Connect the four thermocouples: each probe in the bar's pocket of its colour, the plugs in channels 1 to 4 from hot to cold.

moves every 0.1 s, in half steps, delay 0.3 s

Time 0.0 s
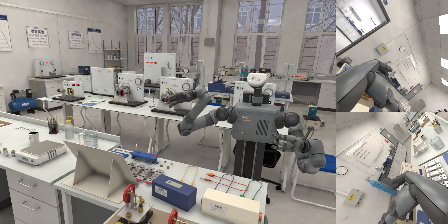C515 R517568574481504402405524519096t517487622i529606624m506607625r482607621e531640654 L629599511408487537536514592096t517513622i529394623m506393625r482393621e715666575

hold
R500494500 L500494500
R500480500e500480500 L500480500e500482500
R500464500e500464500 L500464500e500464500
R502452502e498454498 L502454502e500456498
R502450502e497452495 L502452502e501456496
R500456500e498456498 L500454500e500456498
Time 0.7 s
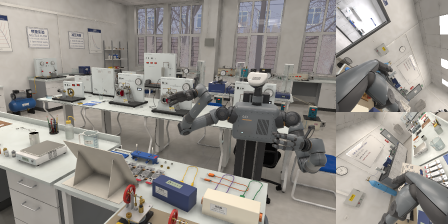C515 R517563574481504402405524519096t517487622i529606624m506607625r482607621e531636653 L629595510408487537536514592096t517513622i529394623m506393625r482393621e715662574

R500466500e504466503 L500464500e500460502
R500480500e507478507 L500480500e499472508
hold
hold
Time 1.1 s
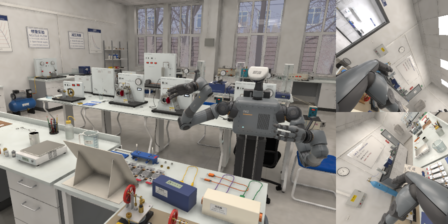C515 R517554574481504402405524519096t517487622i529606624m506607625r482607621e531628653 L630586511408487537536514592096t517513622i529394623m506393625r482393621e715655574

hold
hold
hold
B500500498
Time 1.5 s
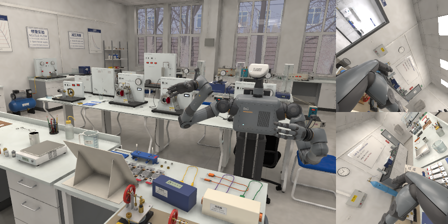C515 R517553574481504402405524519096t517487622i529606624m506607625r482607621e531625654 L630584511408487537536514592096t517513622i529394623m506393625r482393621e715651575

B499500494
B498500487
B497500479
L498498502 B496500471
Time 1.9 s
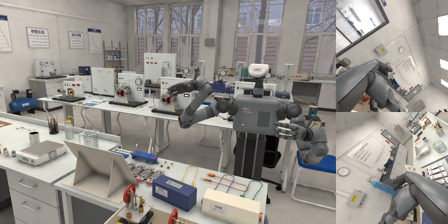C515 R516553575481504402405524520096t517487622i529606624m506607625r482607621e531625654 L629584511408487538536514592096t517513622i529394623m506393625r482393621e714651575

R497500504 B495500465
B495500459
L498500502 B494500454
R500500502 B493500449
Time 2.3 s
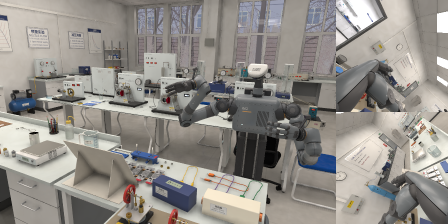C515 R511553588473504404407524527096t517487622i529606624m506607625r482607621e533625666 L618584515412487545543514589096t517513622i529394623m506393625r482393621e708651572

B492500444
B491501438
B490501433
L500498502 B490501429
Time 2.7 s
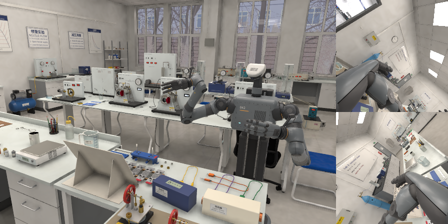C515 R504553614458504409412524541096t517487622i529606624m506607625r482607621e537625688 L598584525420487558557514581096t517513622i529394623m506393625r482393621e696651567

R502498502 B490501427
B489501423
B489501421
L502498502 B488501419
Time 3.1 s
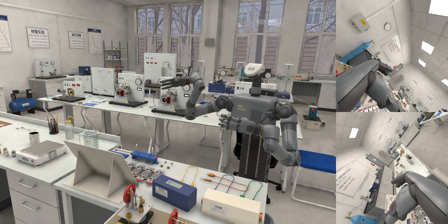C515 R501553647442504418421525557096t517487622i529606624m506607625r482607621e545625709 L577584542432487572571514569096t517513622i529394623m506393625r482393621e683651565

R502500502 B488501418
B488501416
L502500500 B489501416
B489501417
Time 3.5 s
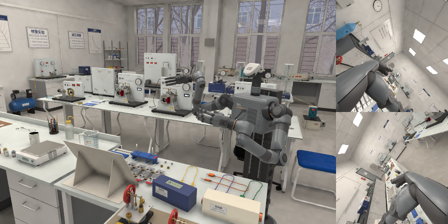C515 R507553695422504437440525576096t517487622i529606624m506607625r482607621e570625745 L552584573454487588587514547096t517513622i529394623m506393625r482393621e658651567

B488501418
B488501419
B489501422
B490501425
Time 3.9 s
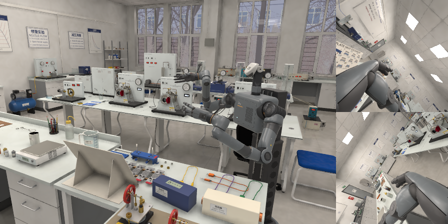C515 R522553731410504456458524588096t517487622i529606624m506607625r482607621e591625764 L538584603475487596595514527096t517513622i529394623m506393625r482393621e643651571

B490501428
B490501432
B491501436
L502498498 B492501441
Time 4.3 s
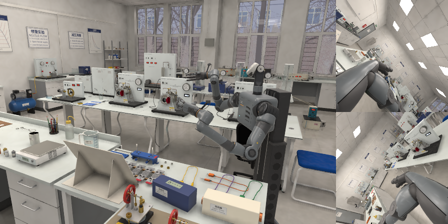C515 R547553766402504479480525595096t517487622i529606623m506607625r482607621e622625781 L532584637499487599599514503096t517513622i529394623m506393625r482393621e626651582

B492501446
B493501452
R498498498 B494501457
L501500496 B495501463
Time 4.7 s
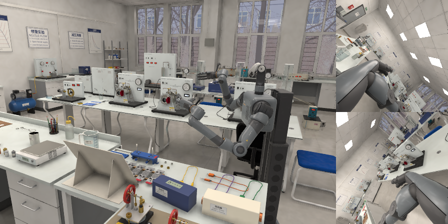C515 R575553790400504500501525597096t517487622i529606623m506607625r482607621e656625790 L533584668520487597597514482096t517513622i529394623m506393625r482393621e612651595

R498500498 B496501469
L498500498 B497501476
B497501482
R496500497 L498500498 B498501489
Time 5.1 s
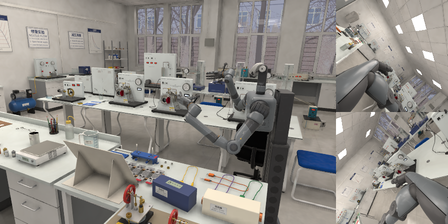C515 R591553800401504511512525596096t517487622i529606623m506607625r482607621e669625791 L536584683530487595595514472096t517513622i529394623m506393625r482393621e607651602

B500501496
B505501500
B513501500
B522501499
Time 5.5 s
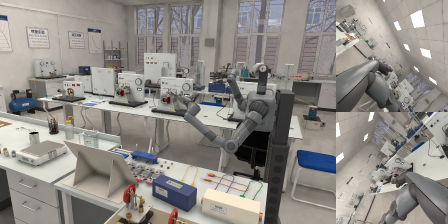C515 R598553804401504516516525596096t517487622i529606623m506607625r482607621e678625791 L538584689535487593593515467096t517513622i529394623m506393625r482393621e604651606

B530500496
B538500493
B545500493
R498500502 B552500495
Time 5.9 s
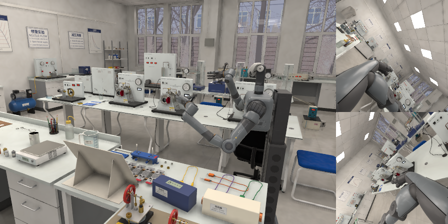C515 R590552804401504514515524596096t517487622i529606623m506607625r482607621e671625792 L532584688533487593594515469096t517513622i529394623m506393625r482393621e600651606

L496502499 B558499495
B562499495
B565499497
B567499498
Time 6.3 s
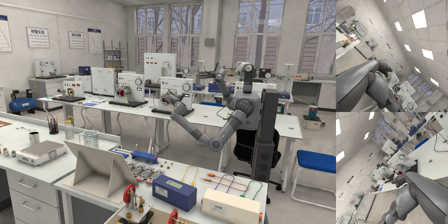C515 R571552810401504515515524596096t517487622i529606623m506607625r482607621e653625797 L511584695534487593594515468096t517513622i529394623m506393625r482393621e581651611

B568499499
B568499499
B567499500
B564499500
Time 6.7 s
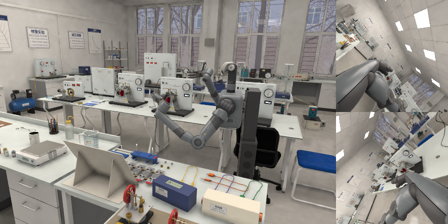C515 R539553819401504516516524596096t517487622i529606623m506607625r482607621e619625807 L479584704534487593593514467096t517513622i529394623m506393625r482393621e546651621

B560499501
B556499502
B549500502
B542500502
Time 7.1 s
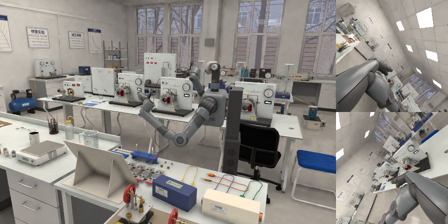C515 R511553827401504516516524596096t517487622i529606623m506607625r482607621e592625814 L451584712535487593593514467096t517513622i529394623m506393625r482393621e518651629

B535500501
B527500500
B519500500
B510500500
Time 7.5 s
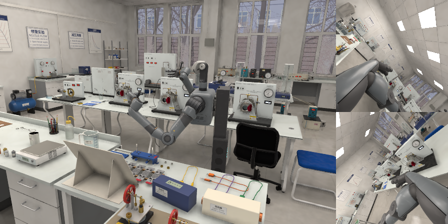C515 R492553831401504516516524596096t517487622i529606623m506607625r482607621e572625819 L432584717534487593593514467096t517513622i529394623m506393625r482393621e499651633

B503500502
B500500507
B500500513
B502500521
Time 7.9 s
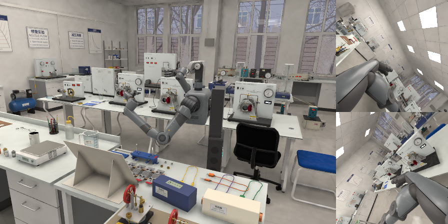C515 R487553833401504516516525596096t517487622i529606623m506607625r482607621e567625820 L427584718534487593593514467096t517513622i529394623m506393625r482393621e494651635

R494502499 B503500527
L496502497 B503500533
B504500538
R502498498 B505500544
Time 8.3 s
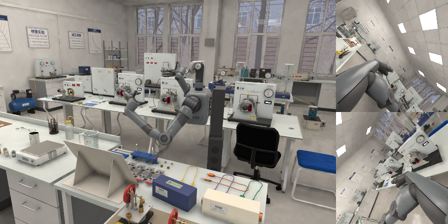C515 R479553828401504510511525596096t517487622i529606623m506607625r482607621e560625820 L426584710529487595595514473096t517513622i529394623m506393625r482393621e497651631

R500498498 L500500498 B505500550
B505500555
B506500559
B506500563
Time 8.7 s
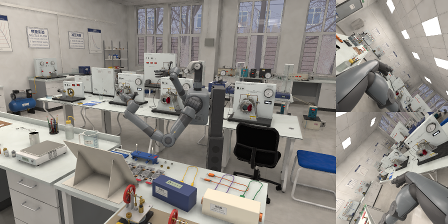C515 R463553817400504499500525597096t517487622i529606623m506607625r482607621e547625819 L424584694518487597598515483096t517513622i529394623m506393625r482393621e502651624

R500498498 B507500568
B507500572
R498500498 L500500498 B507500576
B508500578
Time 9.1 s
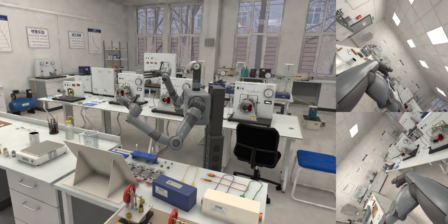C515 R437553792403504478479525595096t517487622i529606623m506607625r482607621e516625811 L424584663497487599599514504096t517513622i529394623m506393625r482393621e517651611

B508500580
B508500582
B508500585
B509500586
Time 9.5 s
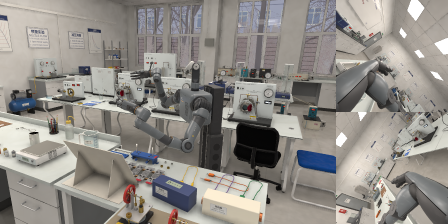C515 R417553763409504458461525589096t517487622i529606623m506607625r482607621e494625800 L431584634477487597596514524096t517513622i529394623m506393625r482393621e530651603

L502500498 B509500585
B509500585
B508500584
B508501583
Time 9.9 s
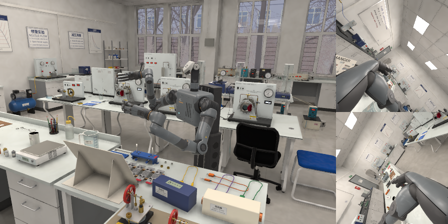C515 R401553723423504437439524576096t517487622i529606623m506607625r482607621e467625778 L447584602454487588587514548096t517513622i529394623m506393625r482393621e551651597

B508501581
B508501579
B508500575
B507500571
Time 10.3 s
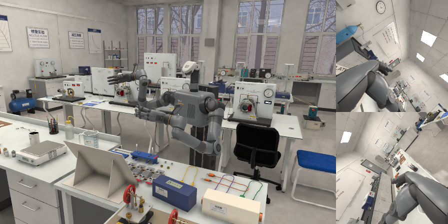C515 R396553680441504419422524558096t517487622i529606623m506607625r482607621e446625750 L472584574433487573572514568096t517513622i529394623m506393625r482393621e573651596

L500498502 B507500568
B507500564
R502500502 B506500559
R500500502 B505500553
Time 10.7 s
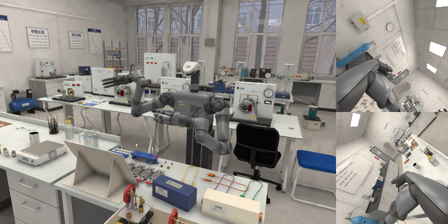C515 R402553637463504407410524537096t517487622i529606623m506607625r482607621e432625713 L501584554417487554553514584096t517513622i529394623m506393625r482393621e597651601

B505500548
B505500542
L498500502 B504500537
B503500530
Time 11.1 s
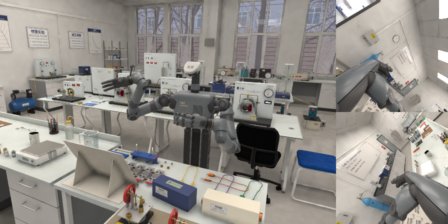C515 R411553613477504403406524523096t517487622i529606623m506607625r482607621e429625695 L521584546410487541539514591096t517513622i529394623m506393625r482393621e607651606

R500500502 B503500523
B502500517
R497500504 L496498501 B501500511
hold
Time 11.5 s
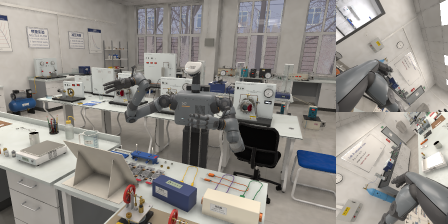C515 R420553596488504401404524512096t517487622i529606623m506607625r482607621e428625677 L537584541406487531529514595096t517513622i529394623m506393625r482393621e617651611

hold
hold
Rt504502501i500502499 B500500500
Rt530521502i501506497m500507499r500502499
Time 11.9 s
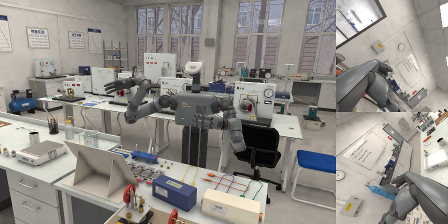C515 R421553593491504401404524510096t517487622i529606623m506607625r482607621e428625674 L539584541405487529527514595096t517513622i529394623m506393625r482393621e618651612

Rt556551492i502522487m500517496r499512495
Rt556578472i504531480m500533487r498520491
Rt523589455i504531477m500532484r497532480
Rt488572459m500523486r498521485
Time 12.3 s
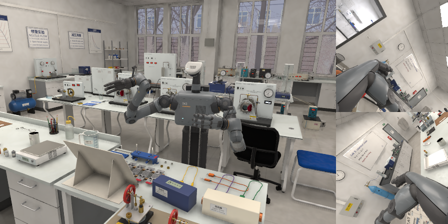C515 R421553593491504401404524510095t534497624i529607623m506611624r482608621e428625674 L539584541405487529527514595096t517513622i529394623m506393625r482393621e618651612

Ri501507493m500512490r499512490
Ri500500499m500507494r499507493
Rt491505498i500500499m500505495
Rt496502499i500502497m500504497
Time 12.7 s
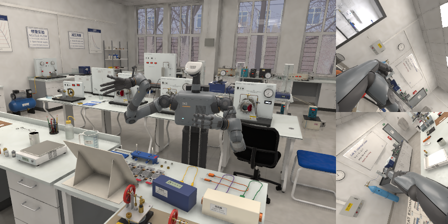C515 R421553593491504401404525510033t571593579i533640600m506646608r479638603e428625674 L539584541405487529527514595096t517513622i529394623m506393625r482393621e618651612

Ri500504496 Lr501507501
Lr503532498
Rm500500499 Lr505561475
Ri500500499m500499500 Lr504557450
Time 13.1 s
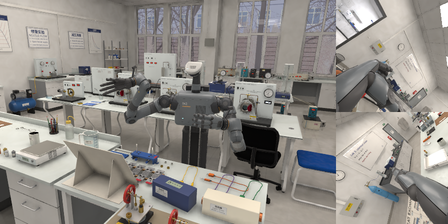C515 R421553593491504401404524510028t558603574i533642598m506653601r478644597e428625674 L539584541405487529527514595096t517513622i529394623m506393625r482394621e618651612

Ri500499500m500500499 Lr502533453
Ri500500499
Lr500501492
Lr500500495
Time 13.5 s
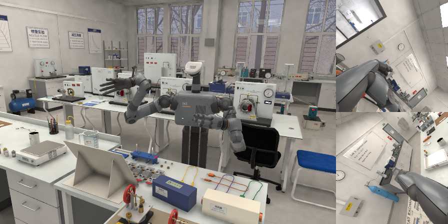C515 R421553593491504401404524510028t558603574i533643597m506652602r478644597e428625674 L539584541405487529527514595096t517513622i529394623m506393625r487458586e618651612

R504504491502496500500 L491504506501502494500t500495501i500504501m500505500r500500496
R512516468508490503500 L471514517503506484500t500490502i499510501m500511500
R522528443515480507500i500500501 L448530527507508473500t500487502i499511501m500512500
R533540419520470512500 L432552539511508459500t500488501i499512500m500512500
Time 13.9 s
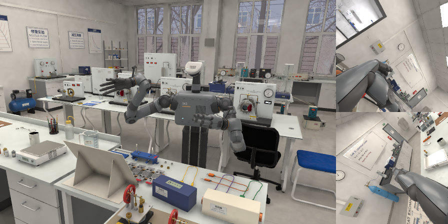C515 R421553593491504400404524510028t558603574i533643596m506653601r478644597e428625674 L539584541405488529527514595096t517513622i529394624m506393625r487460569e618651612

R544548402524464514500e493484495 L432572541513506451500i499511500m500512500
R553552400524462514500e492478490 L445588535514502448500i499511500m500512500e531462475
R562554403521462516500e493480482 L467600525516496446500i499512500m500512500e530466479
R570556407519460518500i500500499e494480477 L491608515514488446500t500498498i499512500m500512500e533468486
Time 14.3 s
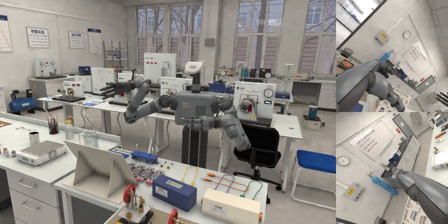C515 R428560579508516402402517495029t558603574i533643596m506653601r478644597e428624673 L527594548406509534534500594076t517500624i528408625m506407625r487460567e624647609

R577556412517460517500e495478473 L515614505514482448500t500492499i499512500m500512500e536472494
R584554418515460517500i500500499 L536612494511476451500t500490500i499512500m500512500e538476501
R589554425515460519500 L555608486508472455500t500489500i499506500m500505500e541478507
R592554429513458521500 L573600479505470458500t500489500i500505500m500505500e542480514
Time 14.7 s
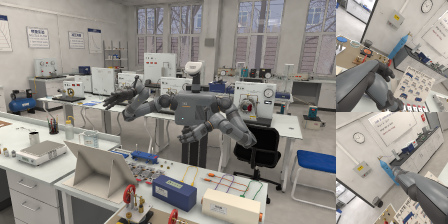C515 R445575556535536414406507465028t558603574i533642597m506653601r478644597e426618667 L523621552416545531521475594053t517494624i526425625m506424625r487460567e633638605

R595556434510458522500 L586588475505466462500t500489500i500502500e542482518
R600558441510460522500 L596578473502464466500m500501500e543482522
R603558447508460522500 L605566470500464467500t500491498i500505498m500505498r500499498e544484526
R606558452506458523500 L613556472497464471500t500499500i500500499m500501500r500500499
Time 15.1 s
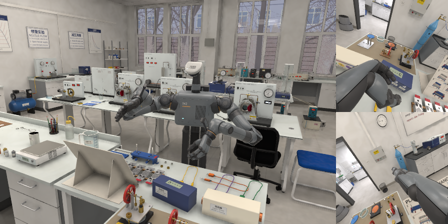C515 R463586542551549429419499441028t558603574i533643596m506653601r478644597e426615660 L536642548427566517493468594034t517482624i525432625m506431625r487460567e640635607

R609560459504458523500 L617546472496464475500t500497500i500501500m500501500
R610562465502458523500 L620538475494464477500t501487497i500505499m500505498r500500499
R611564471502458525500 L624528480491462480500t500499500i500499501m500499500r500500501e544478540
R612568477501458527500 L627520484491462482500t500501501e541478544
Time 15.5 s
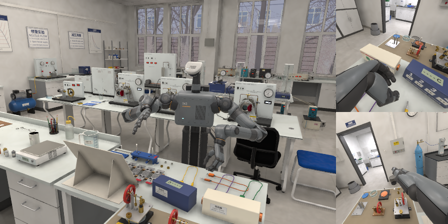C515 R489601530560565452445490417028t558603574i533643596m506653601r478644597e432615644 L564658541444583495456475586025t517475623i525434624m506434624r487460566e653629615

R611570483499458528500 L628514487491464484500t499506502r500500501e541472544
R608572489497456528500 L628506490488464486500i500498500m500498501e541468546
R607578495497456530500 L623510496488464486500e535470545
R602580498495456530500 L608524499490468488500e525480541
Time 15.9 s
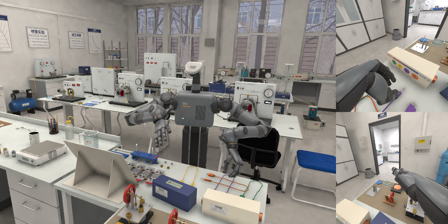C515 R513616526557577472477482404028t558603574i533643596m506653601r478644597e440616632 L593663536460588476431488571023t517473624i525434625m506434624r487460567e662624624

R595582503492456531500 L579542502491478492500
R584586507490456531500 L540556501494488497500
R576588510490456531500 L512554500
R561586509490458533500 L500528500
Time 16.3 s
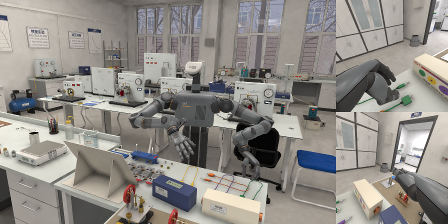C515 R535634526545588486515478404028t558603574i533643596m506653601r478644597e450617622 L617668535474588461416499554024t517474624i525433625m506433625r487460567e668619634

R549580509488462532500
R537574509487466528500
R525560509489470525500
R515548505493478519500
